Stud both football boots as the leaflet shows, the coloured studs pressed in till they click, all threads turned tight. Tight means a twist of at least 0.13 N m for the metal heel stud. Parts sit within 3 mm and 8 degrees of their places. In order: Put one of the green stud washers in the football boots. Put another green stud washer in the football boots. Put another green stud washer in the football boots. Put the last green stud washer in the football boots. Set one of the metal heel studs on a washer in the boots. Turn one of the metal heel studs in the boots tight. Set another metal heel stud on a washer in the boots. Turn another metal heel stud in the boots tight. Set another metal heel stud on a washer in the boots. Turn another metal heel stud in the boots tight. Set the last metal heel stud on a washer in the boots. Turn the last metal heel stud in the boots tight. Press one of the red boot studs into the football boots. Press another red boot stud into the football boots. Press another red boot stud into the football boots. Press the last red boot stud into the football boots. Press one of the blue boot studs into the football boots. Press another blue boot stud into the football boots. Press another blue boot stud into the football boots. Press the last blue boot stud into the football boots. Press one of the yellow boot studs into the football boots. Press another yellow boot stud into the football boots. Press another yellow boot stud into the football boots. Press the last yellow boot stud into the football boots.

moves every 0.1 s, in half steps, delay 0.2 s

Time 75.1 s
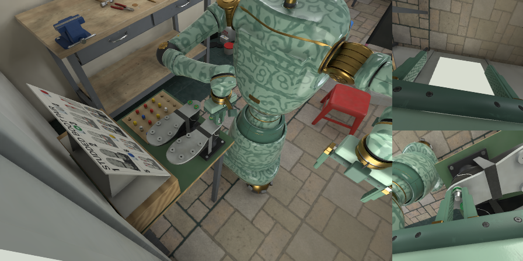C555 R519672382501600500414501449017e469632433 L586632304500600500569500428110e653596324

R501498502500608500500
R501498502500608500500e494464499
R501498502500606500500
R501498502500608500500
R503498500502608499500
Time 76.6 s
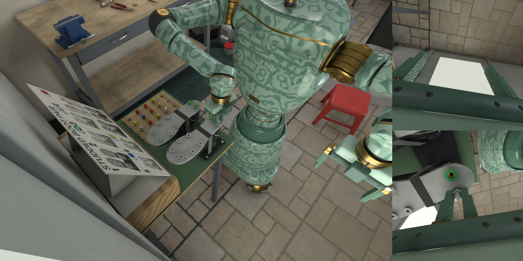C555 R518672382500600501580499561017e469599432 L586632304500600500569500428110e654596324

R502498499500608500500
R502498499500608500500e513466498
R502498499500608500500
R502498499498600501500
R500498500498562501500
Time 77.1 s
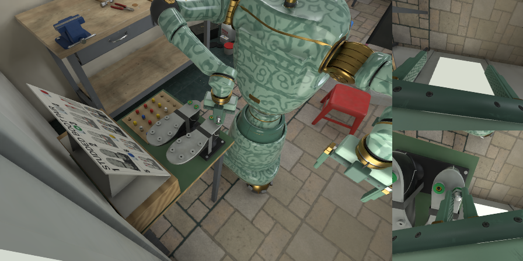C555 R518672382500600501593500464017e472589431 L586632304500600500569500428110e654596324

R500498500500522500500
hold
hold
R500498500500498500510
R500498500500498500509
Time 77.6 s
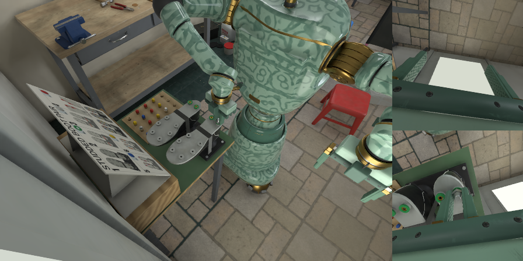C555 R518672382500600501566500425017e475584430 L586632304500600500569500428110e654596324

R500500500500492500500
R500500500500456500500
R500498500500416500500
R501498502500396500500
R501498502500392500500
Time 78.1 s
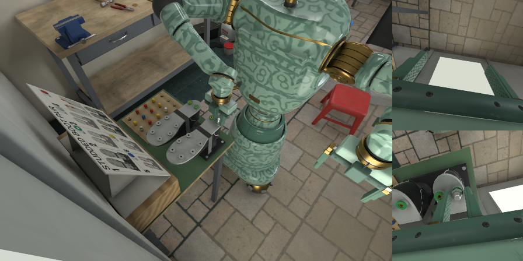C555 R518672382500600501576500435026e474585430 L586632304500600500569500428110e654596324

R501498502500394500500
R500498500500392500500
R498498501500392500500
R498498501500392500500
R501498502498392501500
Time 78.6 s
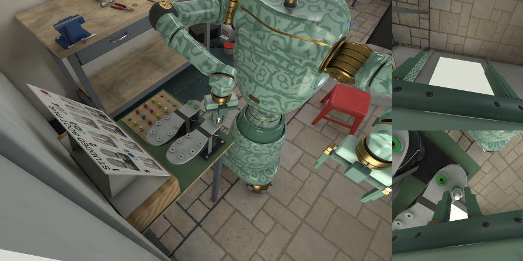C555 R519671382501600501596499528026e469596432 L586632304500600500569500428110e654596324

R501498502498392501500
R501498502500392500500
R500500500500394500500e496544501
R500500500500392500500
R501500502498392501500
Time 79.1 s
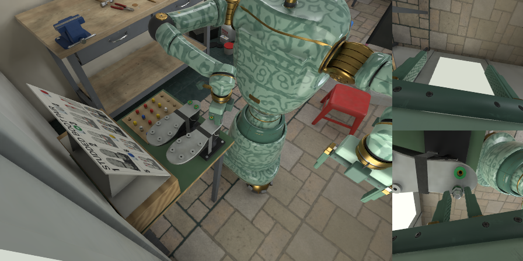C555 R519671382501600501528499596026e467606433 L586632304500600500569500428110e654596324

R501500502498394501500
R501500502500392500500
R500502500500392500500e504544499
R500502500498392501500
R501502502498394501500
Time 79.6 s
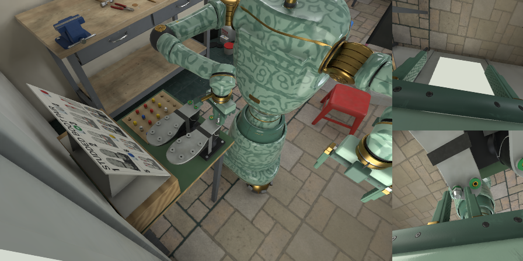C555 R519671382501600501434500575026e467616433 L586632304500600500569500428110e654596324

R503500500500392500500e509542498
R503500500500392500500
R500502500500392500500
R498502501500392500500
R501502502498394501500e514542499
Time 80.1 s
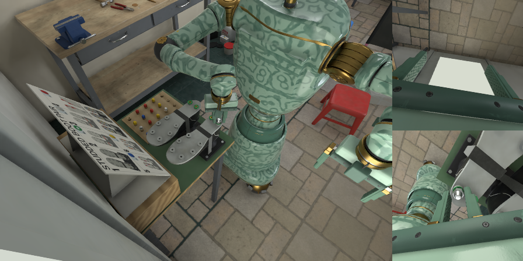C555 R519671382501600500401501484026e468628433 L586632304500600500569500428110e653596324

R501502502498394501500
R501502502500400500500
R501500502500438500500
hold
R500500500501496502500
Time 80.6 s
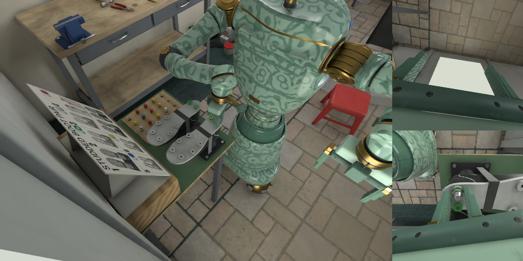C555 R519672382501600500459500409026e472638433 L586632304500600500569500428110e653596324

R500500500501500502474
hold
hold
hold
R500498500500508500500
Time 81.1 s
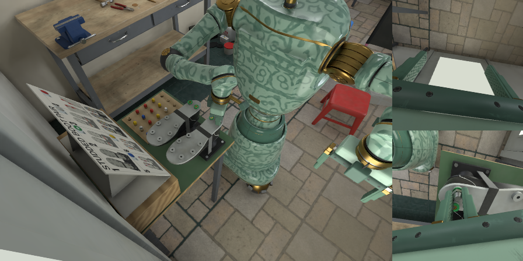C555 R519672382500600501469501405017e472639433 L586633304500600500569500428110e653596324

R501498502500546500500e497492502
R501498502500586500500
R501498502500604500500
R501498502500608500500
R501498502500608500500e486464501
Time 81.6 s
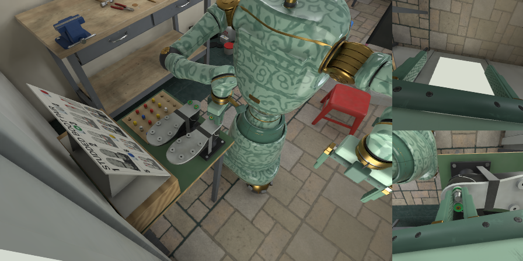C555 R519672382501600501440501420017e471636433 L586632304500600500569500428110e654596324

R501498502500608500500
R501498502500608500500
R501498502500608500500
R501498502500606500500
R501498502500606500500e496466501
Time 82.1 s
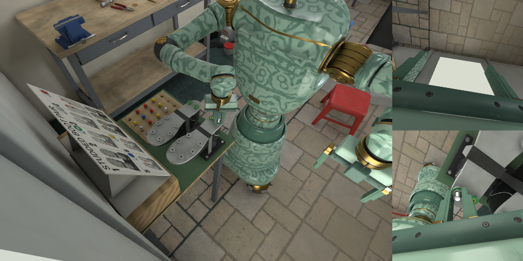C555 R519672382501600500400501508017e468626433 L586632304500600500569500428110e653596324

R501498502500608500500
R501498502500608500500
R503498500500608500500
R503498500500608500500
R503498500500606500500
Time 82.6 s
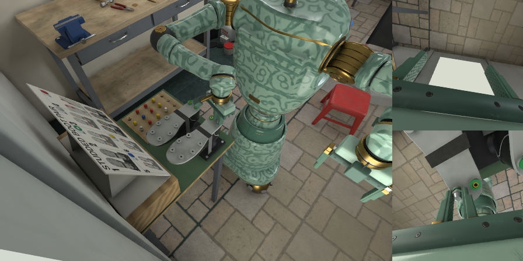C555 R518672382500600500453500588017e467615433 L586632304500600500569500428110e654596324

R503498500500606500500e503468498
R503498500499606498500
R503498500499606498500
R503498500500608500500
R502498499500608500500
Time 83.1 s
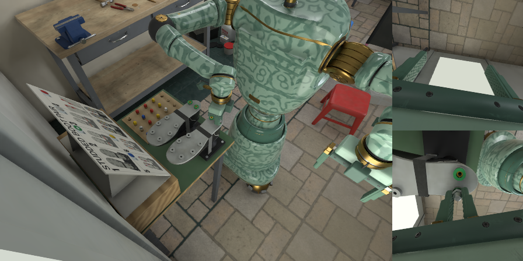C555 R518672382500600500550500587017e467605432 L586632304500600500569500428110e654596324

R502498499500608500500
R502498499500608500500
R502498499499608498500
R502498499499606498500
R502498499500606500500
